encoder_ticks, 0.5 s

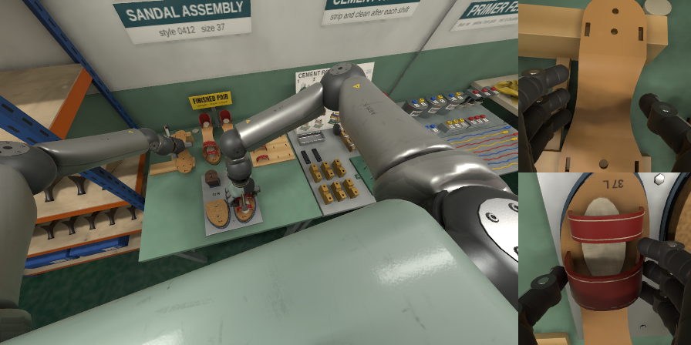R joints 86 19 -112 111 -69 -14 95, 408 -55 66, 3 1 -100, 8 100 1, 66, tips 0 -42 145, 23 37 146, 0 41 147, -23 36 146. L joints 84 19 -128 64 -24 -17 -136, 777 161 48, 63 -6 -77, -9 -100 0, 64, tips 0 41 145, 23 -40 147, 0 -40 147, -23 -39 147. Torso joints 839. Base. Head -19 58. Camera 122 -22 711, 50 -17 -85, -33 -94 0
3023,2267,779,3315,1261,1891,3131,66,0,-42,145,23,37,146,0,41,147,-23,36,146,3009,2262,597,2777,1775,1850,500,64,0,41,145,23,-40,147,0,-40,147,-23,-39,147,839,0,0,2048,1830,2708

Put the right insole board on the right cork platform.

3025,2268,780,3317,1259,1891,3133,70,0,-44,145,23,39,146,0,44,147,-23,38,146,3007,2261,596,2775,1776,1849,500,45,0,33,145,23,-31,147,0,-31,147,-23,-33,147,840,0,0,2048,1830,2708
